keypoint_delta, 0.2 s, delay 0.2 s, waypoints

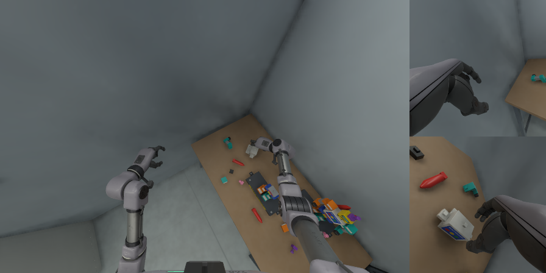R 368 890 323, 15 94 31, -89 -1 46, 58, tips 15 10 124, 24 83 125, 5 83 125, -11 40 66, -27 38 60. L -214 650 184, 29 91 30, -7 33 -94, 31, tips 15 -14 125, 23 -78 126, 5 -44 74, -11 -40 66, -27 -38 60. Base. Head 0 66. Camera 980, 0 91 41, 100 0 0

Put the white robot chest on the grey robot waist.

R490533488494500503508500496t500505500i500495500m500495500r500500500l500500500 L501500500499502496500499504t500501500i500500500m500500500r500500500l500500500 B500500500
